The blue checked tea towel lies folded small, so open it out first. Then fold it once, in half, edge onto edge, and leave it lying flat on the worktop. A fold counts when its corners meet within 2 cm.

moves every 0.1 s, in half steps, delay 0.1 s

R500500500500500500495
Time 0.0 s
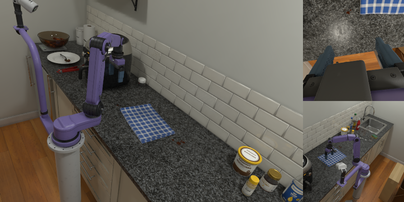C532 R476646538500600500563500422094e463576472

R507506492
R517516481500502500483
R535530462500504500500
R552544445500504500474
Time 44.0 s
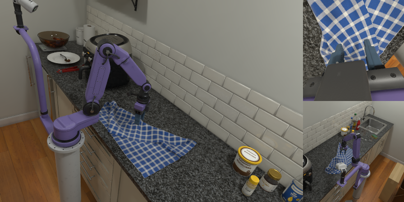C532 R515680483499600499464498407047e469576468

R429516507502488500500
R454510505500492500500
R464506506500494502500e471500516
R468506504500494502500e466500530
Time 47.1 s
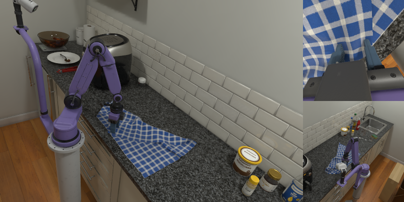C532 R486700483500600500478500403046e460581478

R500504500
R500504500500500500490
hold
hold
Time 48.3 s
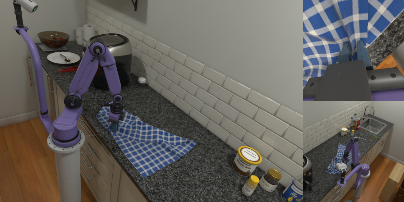C532 R486700483500600500477500403019e460581478

hold
R500504500500500500491
hold
hold
hold
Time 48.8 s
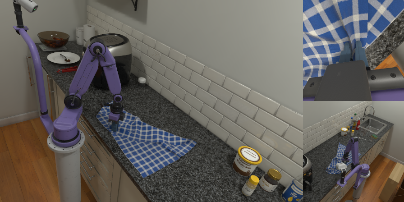C532 R486700483500600500477500403012e460581478

R500504500500500500494
R500504500500500500494
hold
hold
hold
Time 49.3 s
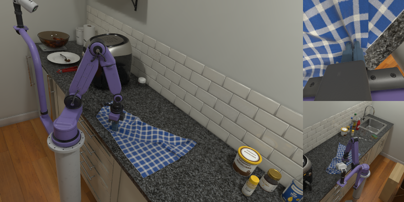C532 R486700483500600501477501403006e461581478

R498504500498500500490
hold
hold
R498504500500498500500
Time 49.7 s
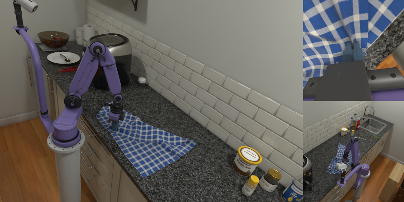C532 R486700483500600500477500403004e460581478

hold
hold
R500490500500502500500
R502474504500506500500
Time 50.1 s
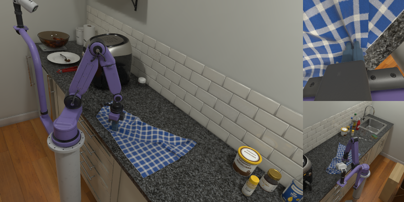C532 R486699483500600500477500403004e459580478

R507454513498510502500
R513436519496512502500
R516432527496512502500
R518436533498512504500
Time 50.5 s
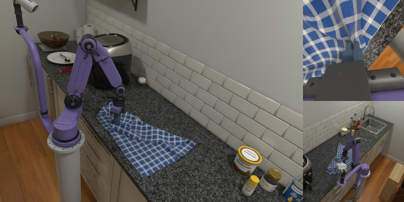C532 R488688487499600498470498405004e451578477

R516452527498508502500
R513472519500506500500
R507488511
hold
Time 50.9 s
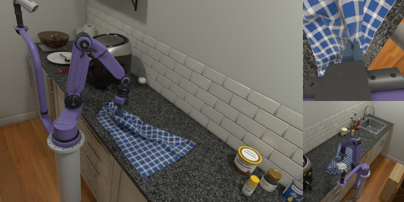C532 R491679492498600497465496407004e445577477

hold
R500500500
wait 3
R507488513498504502500
R518476529498506502500
R531464550498508502500
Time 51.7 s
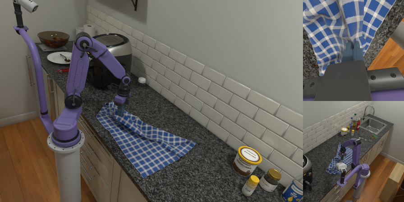C532 R492678493498600497463496407004e446577477

R542456569498512504500
R549458579496514504500
R553468584496514502500
R554478588498514502500
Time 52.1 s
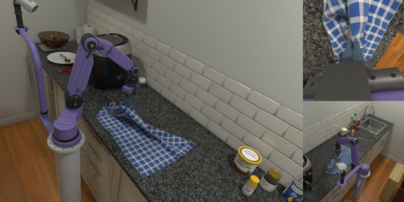C532 R500669507495600494456492410004e452578482

R556486590498514502500
R556496592498514502500
R556506592498514502500
R556516590498514502500
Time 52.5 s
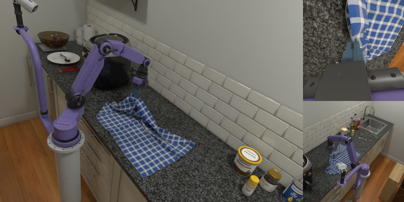C532 R514666530492599491446488417004e470588498

R556526588498514500500
R554536586498514500500
R551546582498514502500
R545558573498514502500
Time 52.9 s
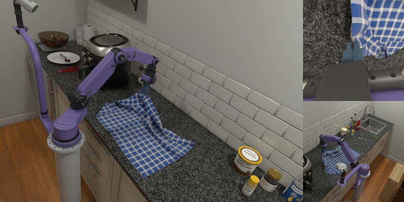C532 R525673549489599490438485423004e485605512

R540564563498514502500
R533562548500512502500
R524556536500510500500
R515540523
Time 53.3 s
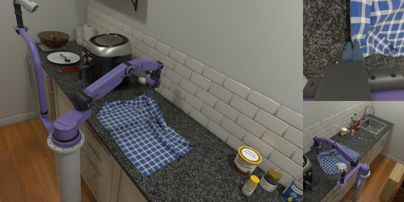C532 R532685561486598489431482429004e493622519

R507524513500502500500
R504510504500502500500
R502504502
hold
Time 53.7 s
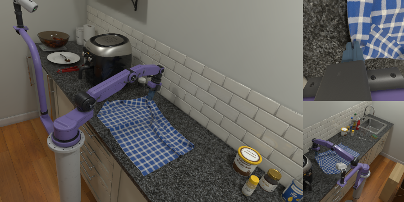C532 R534691564486598489429482432004e497630521

hold
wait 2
R500506500
R502512502
R502522502
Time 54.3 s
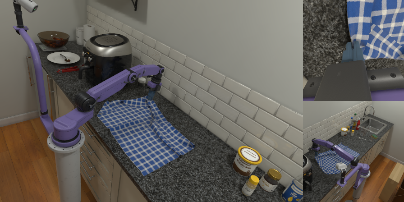C532 R534692564486598489429482432004e497631521

R502528502
R500524502
R500516502
R500508502
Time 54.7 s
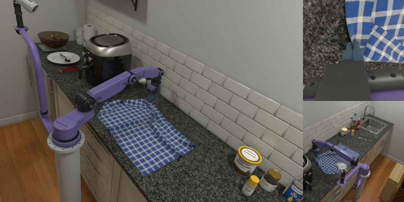C532 R535697565486598489429482432004e497634522

hold
hold
R500500500502500500522
hold
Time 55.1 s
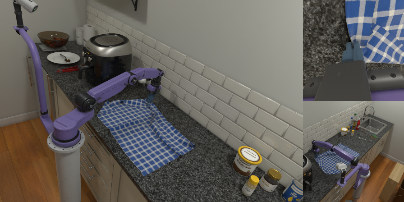C532 R535698565486598489429482432004e497634522

R500500500500500500500
hold
hold
hold
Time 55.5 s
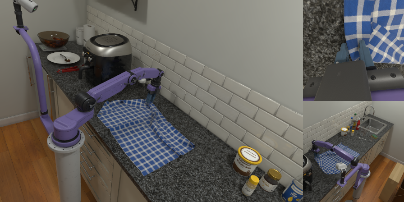C532 R535698565486598489429483431026e497634522

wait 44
R500498500
R502490502
R504476502
R506460504
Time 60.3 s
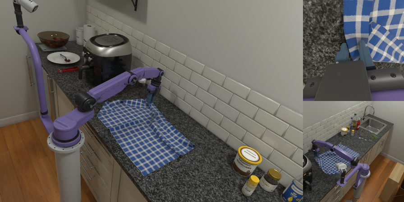C532 R535696565486598489429483432026e497634522

R508450507
R508456505e520540497
R502472500e518548497
R498486498e510532497
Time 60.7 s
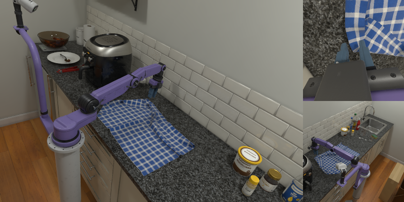C532 R536686566486599489429483431026e501641521

hold
hold
hold
hold
R496500502500496500500e487498509
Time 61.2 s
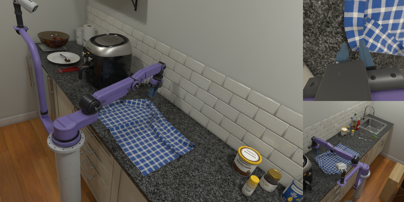C532 R536686566486598489429483431026e502642521

R490498499500492500500e471494514
R484496495502490500505e461492511
R481496489502486500500e456492505
R473494486502482498500e452488501
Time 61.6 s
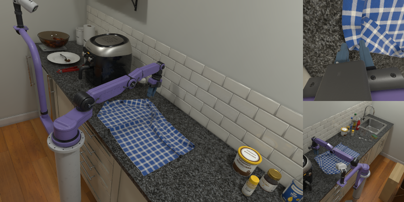C532 R534685565487599490434483427026e497641523

R471494484502482498500e450480497
R473494484502484500503e458478493
R477494486500486500500e468480492
R481496491500488500500e472482494
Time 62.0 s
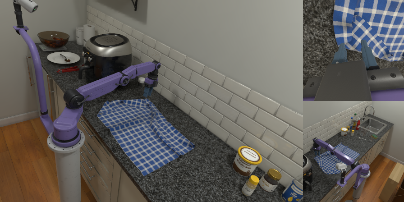C532 R528684562489599490444485419034e487637522

R482496493502488500500e476482492
R485496491502488500500e477470490
R484496493500488498500e479442491
R479496489500488498504e477418486
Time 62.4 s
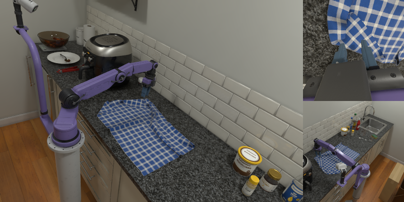C532 R524683560490599490452486414034e481632520

R463494484502478500500e465412480
R451490477504470500508e458414475
R446490474504466500500e454416473
R444490472504464500503e456422473
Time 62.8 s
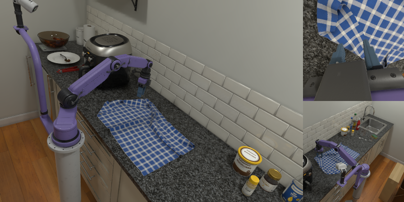C532 R514681555493599491472489405042e471609515

R444492472504464500500e458432473
R444496472504464500500e458442473
R444502472504466500500e462450475
R444508474504466500500e466456476
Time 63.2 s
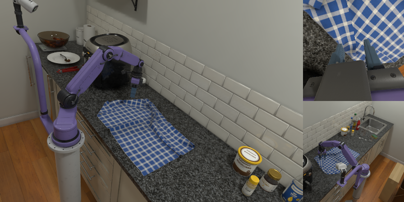C532 R503680550496600492496492400045e464598510

R444514474504464500500e469460478
R442516472502464500500e471464478
R444516472502466500500e473468478
R444516474504466500500e475472478
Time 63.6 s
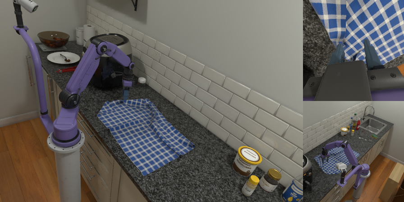C532 R491683544498600495523495403045e457589504

R444516474504464500500e477474478
R444516474504464500500e479478479
R446516474504466500500e481480479
R449514477504468500500e481484481
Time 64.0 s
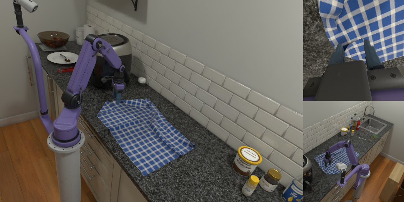C532 R478686538500600498549498413045e451583500

R461510481502476500500
R473508488502484500500
R486504493502492500500
R496500498500498500500
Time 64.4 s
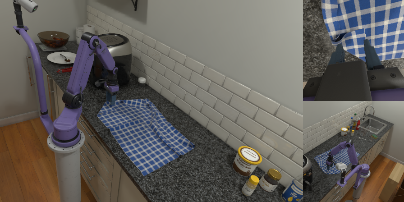C532 R470689535500600500562500422045e448581496

hold
hold
R500508500
R500520500
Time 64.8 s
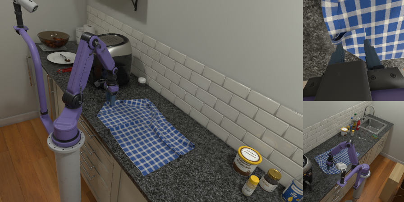C532 R470689535500600500563500422045e447581496

R498532500
R498538500
R500538500
R500532500
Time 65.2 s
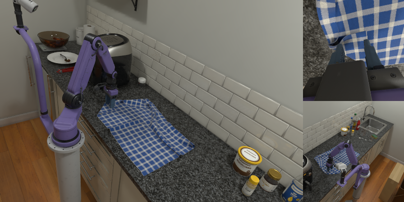C532 R470696535500600500563500422045e450583500

R500520500
R500510500
R500504500
hold
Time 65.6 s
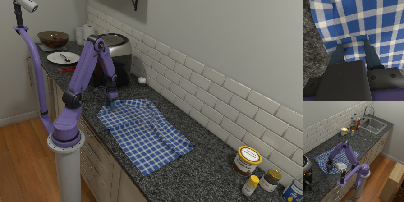C532 R470700534500600500563500422045e452585504

R500500500
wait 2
R500502500
R500504500
R500504500
R500504500500498502490
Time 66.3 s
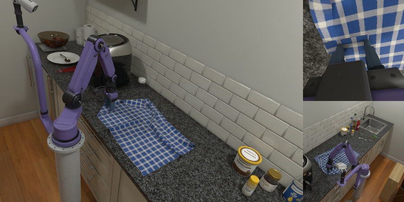C532 R470700535500600500563500422045e452585504

R500506500
hold
R500504498
R500504498498500500492
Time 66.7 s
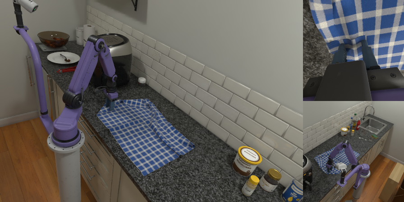C532 R470700535499600500563501422036e453586504

hold
R498504500500500500490
hold
hold
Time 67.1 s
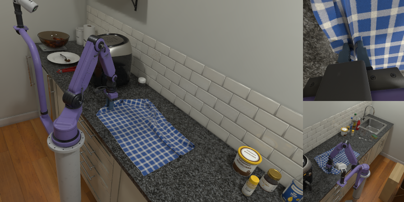C532 R470700535500600500563501422018e452586504

hold
R500506498498500500491
hold
R498504500500500500495
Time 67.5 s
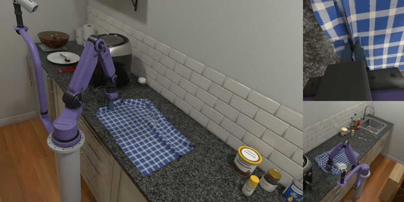C532 R470700535500600500563500422010e452586504

R498504500500500500495
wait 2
R500502500500500500506
R500498500500500500520
R502496498
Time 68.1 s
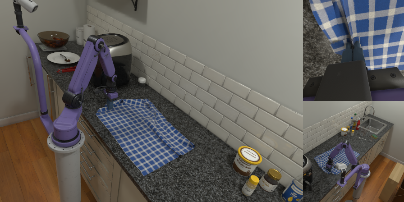C532 R470700535500600500563500422006e452585504

R502498496500500502523
R504498494502500502500
R504500496504500502500
hold
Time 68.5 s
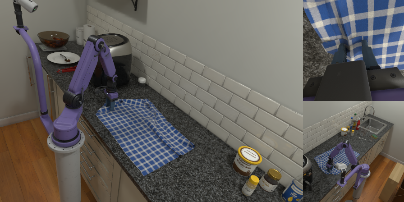C532 R471700534499600501563501422036e453585503

R500502498
R498504498
R500506500
R500504500
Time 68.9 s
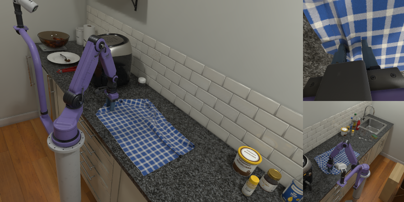C532 R471700533499600502563502422036e454585503

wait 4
R498504502500500500511
R496504506
R491504509498500500522
R491504511
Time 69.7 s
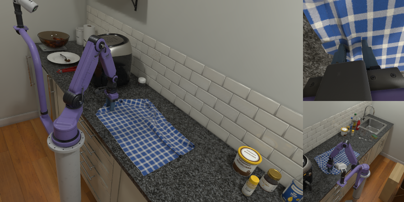C532 R471700534499600502563502422037e453585504

R491504509500500500511
R491504509
R491502509500500500511
R491502509
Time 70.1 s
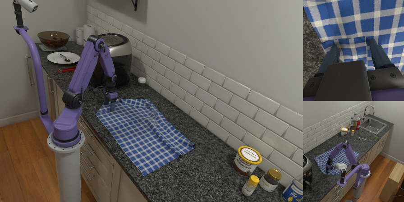C532 R469700536499600501563502422069e452586505

R493504508
hold
hold
hold
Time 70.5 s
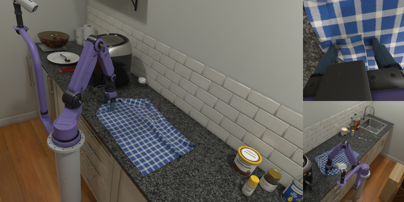C532 R468700537499600501563501422080e451586506

hold
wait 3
R498502500498500500492
R498502502498500498490
R496502504498500498490
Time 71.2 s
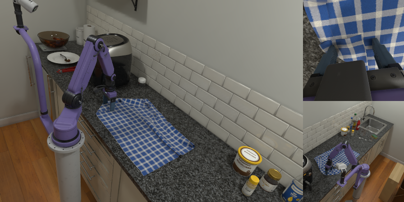C532 R468700537499600501563501422080e451586506

R493502508
R491502511
R491502511498500500460
R489502513498498500460
